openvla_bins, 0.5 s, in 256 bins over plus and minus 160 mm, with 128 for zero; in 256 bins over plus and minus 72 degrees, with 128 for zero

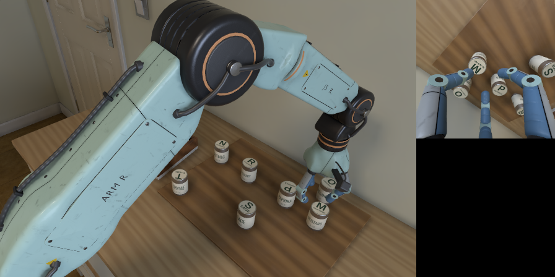R 255 127 746, -1 78 62, -89 -30 36, 51, tips 0 -33 146, 29 17 146, -29 16 146. Base. Camera 678, 1 -78 -62

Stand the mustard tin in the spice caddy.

141 138 125 128 128 128 92 128 128 128 128 128 128 128 128 128 128 128 128
